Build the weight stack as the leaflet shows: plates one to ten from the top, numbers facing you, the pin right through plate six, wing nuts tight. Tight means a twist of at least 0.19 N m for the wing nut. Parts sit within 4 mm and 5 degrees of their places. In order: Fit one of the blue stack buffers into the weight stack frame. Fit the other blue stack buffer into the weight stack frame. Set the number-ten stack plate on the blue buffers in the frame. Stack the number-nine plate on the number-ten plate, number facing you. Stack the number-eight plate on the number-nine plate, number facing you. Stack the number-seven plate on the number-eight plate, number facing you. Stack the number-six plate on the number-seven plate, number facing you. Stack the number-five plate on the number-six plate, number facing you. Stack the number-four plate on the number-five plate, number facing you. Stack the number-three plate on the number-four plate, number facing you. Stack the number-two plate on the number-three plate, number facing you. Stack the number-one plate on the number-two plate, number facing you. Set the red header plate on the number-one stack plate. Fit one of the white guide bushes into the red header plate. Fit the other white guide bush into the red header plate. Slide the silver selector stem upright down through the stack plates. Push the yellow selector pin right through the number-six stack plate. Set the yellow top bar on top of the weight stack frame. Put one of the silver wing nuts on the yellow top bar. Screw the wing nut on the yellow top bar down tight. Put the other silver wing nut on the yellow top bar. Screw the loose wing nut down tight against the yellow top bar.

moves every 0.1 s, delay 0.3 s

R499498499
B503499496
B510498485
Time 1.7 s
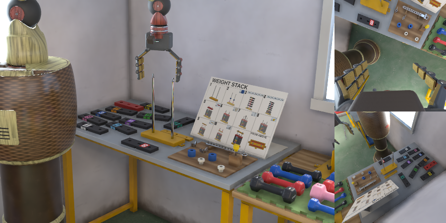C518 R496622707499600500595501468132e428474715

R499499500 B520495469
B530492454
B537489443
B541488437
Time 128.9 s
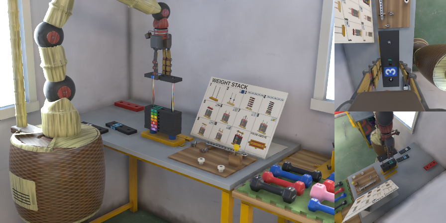C518 R499640803501600500433500426055e411536755

R499550499
R499543499
R498532500
R498520500
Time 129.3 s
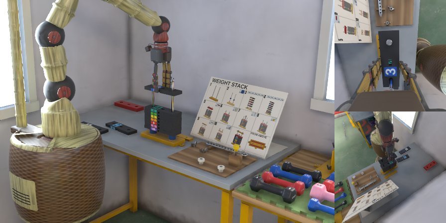C518 R499657803501600500433500426055e417538758

R498511499
R499502499
hold
hold
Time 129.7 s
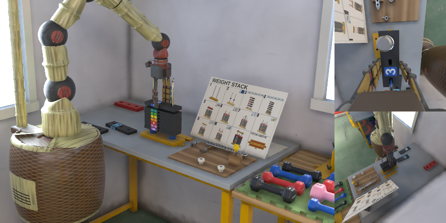C518 R498673803500600500433500426055e424542762

R499500500501500500512
hold
hold
hold
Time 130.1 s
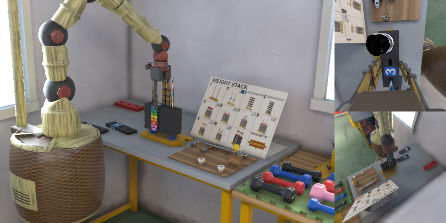C518 R498675803500600500433500426055e424542762

hold
hold
hold
hold
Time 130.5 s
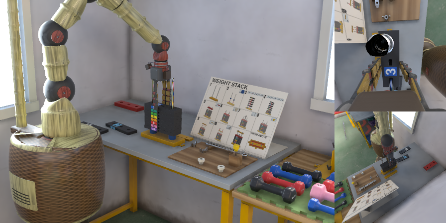C518 R498675803500600501433501426059e425542762

R499498499
hold
hold
R499487499
R497477497
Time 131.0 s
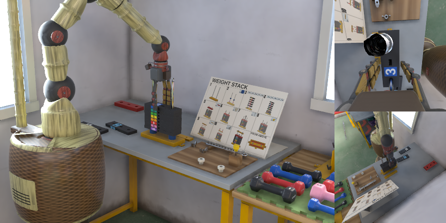C518 R498675803500600501433501426067e425542762

R490474488
R479482477
R468490468
R460496467
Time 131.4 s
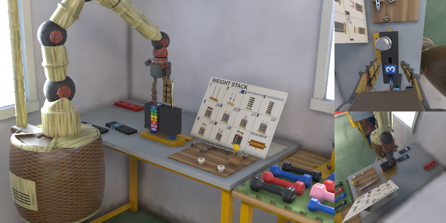C518 R498669802501600501433501426067e422541761

R451501481499502500500
R445504501499504500500
R443510522499504501500
R447516535499504501500
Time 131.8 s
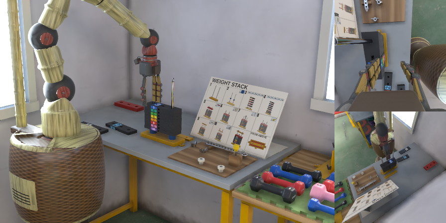C518 R484666791501600502433502426067e409538752

R458525545500503502500
R468531550501502502500
R474535553501502502500
R477535555
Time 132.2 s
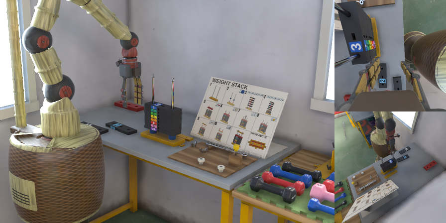C518 R463671800502600499429501430067e398537748

R477535554
R479535552502501500500
R483536541
R488535528
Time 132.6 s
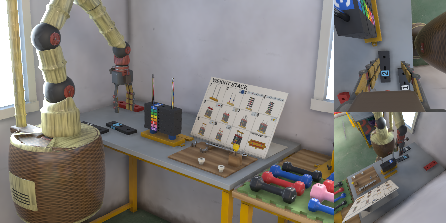C518 R453685822501600499427500431067e407541762

R494531514
R498525506502500501500
R500515501
R500505500
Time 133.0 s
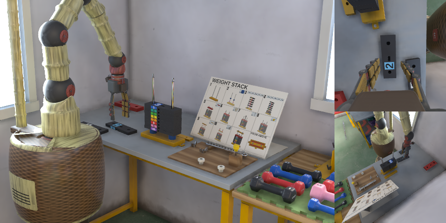C518 R447700836501600499427500432067e414548779

hold
hold
R501506499
R503512498
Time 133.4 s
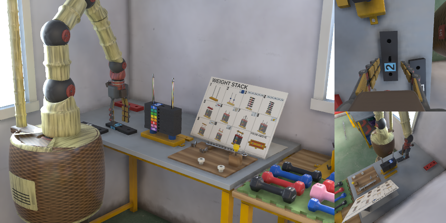C518 R447705837500600500427500432067e416551784

R502516498
R501513499
R500507499
hold
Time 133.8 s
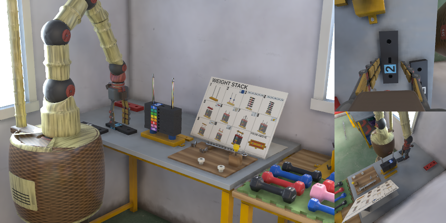C518 R447709837500600500427500432067e418552786

hold
hold
hold
hold
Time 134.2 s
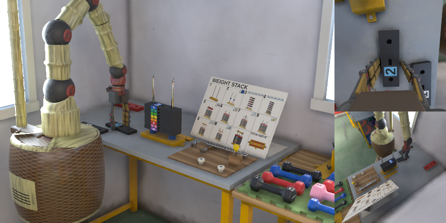C518 R447712837500600500427500432067e419554788

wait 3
R501499498500501500460
R501499498500501500460
R500499499500500500460
hold
R500498499500500500460
R501498499500500500460
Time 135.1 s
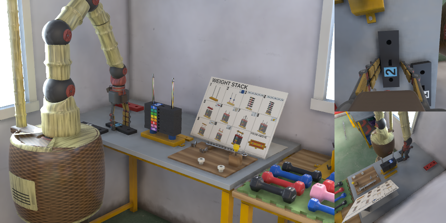C518 R448712837500600500426500433066e419554788

R500499499500500500490
R500499499500500500490
R500499499500500500490
hold
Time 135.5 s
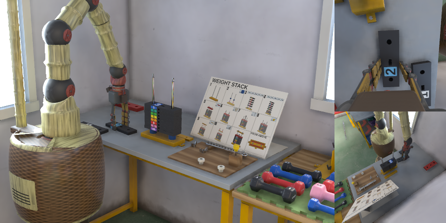C518 R447712837500600500426500432055e419554788

R500493499
R500483499
R501467499
R501452499
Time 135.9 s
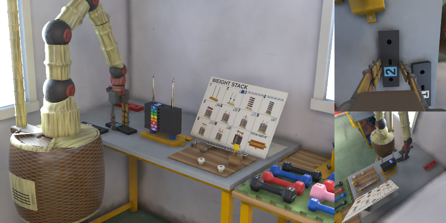C518 R447712837500600500426500432055e419554788

R502439498
R503432495
R507429489
R511432479500499500500
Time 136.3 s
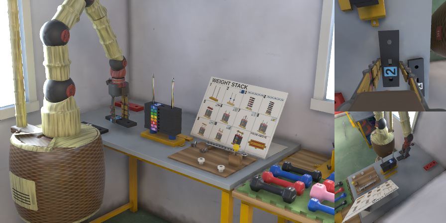C518 R447700837500600500426500432055e416549782

R514435472
R516437469500499499500
R517437468499499499500
R517437467499498499500
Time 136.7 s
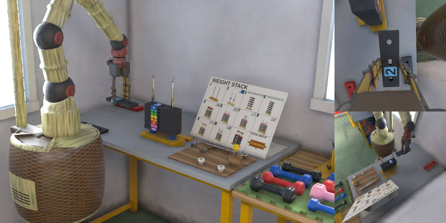C518 R450674831500600500427500432055e407540764

R521438469
R528441471500498499500
R538446474
R548452478499499500500
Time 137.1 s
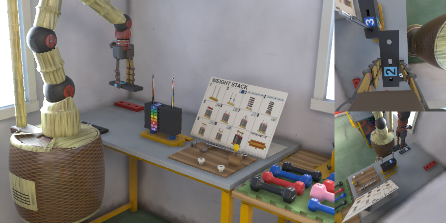C518 R456651818500600501428500430055e397535748

R557462482499498499500
R563473485499497499500
R561484486500497498500
R553494488500497498500
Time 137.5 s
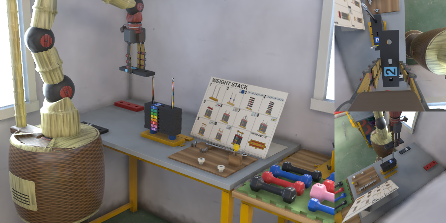C518 R472632809499600501430500429055e393533744

R538503491
R520511495
R507511498
hold
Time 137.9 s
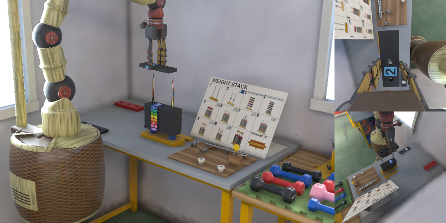C518 R495629804499600501433501426055e405534752

hold
hold
hold
hold
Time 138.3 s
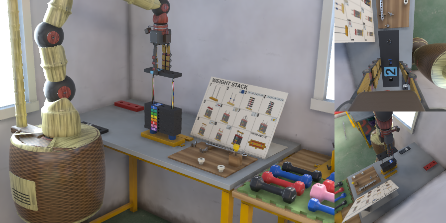C518 R498634803500600501433501426055e409534754

R499496500
R499495500
hold
hold
R499500499499499500500
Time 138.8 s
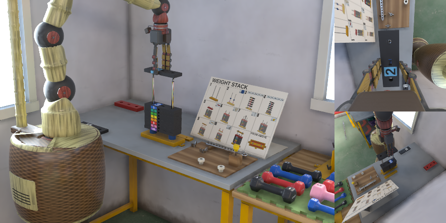C518 R498633803500600501433501426055e409534754

R500505499
R500509499
R499509499
R498511498
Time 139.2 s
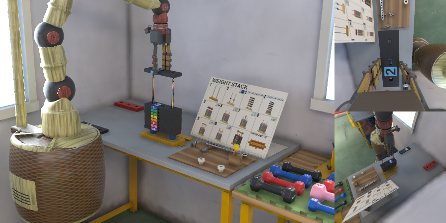C518 R498634803500600501433501426055e410535754

R498514499
R499524499
R500535500
R499544500
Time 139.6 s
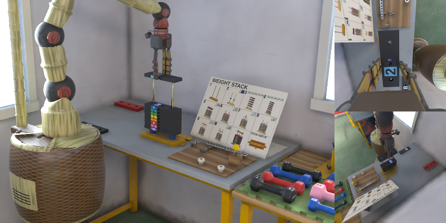C518 R498640803500600500434500425055e411535755

R499547500500500499500
R499539499
R498529499
R499517500
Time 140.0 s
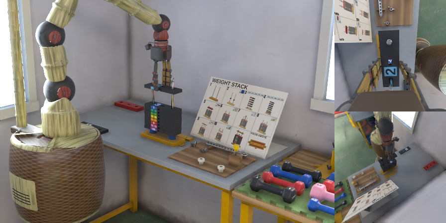C518 R498655803500600500433500425055e417538758

R499509500
R499502499
hold
hold
